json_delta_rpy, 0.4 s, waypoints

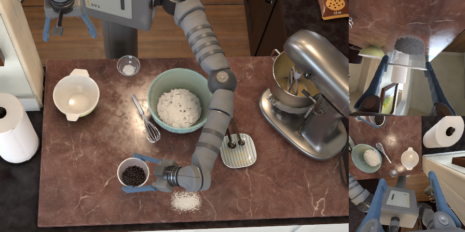R 416 0 1420, 0 0 -100, 37 -93 0, 124. L 657 261 1037, 0 -85 -53, 100 0 0, 105. Camera 1191 450 2782, -41 -6 -91, -26 96 6

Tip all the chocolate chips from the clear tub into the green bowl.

{"right": {"position": {"x": -0.1, "y": 0.1, "z": 0.0}}, "left": {"position": {"x": -63.7, "y": 59.7, "z": 80.7}, "rotation": {"roll": 0.3, "pitch": 0.0, "yaw": -13.9}, "grip": 0.81}}
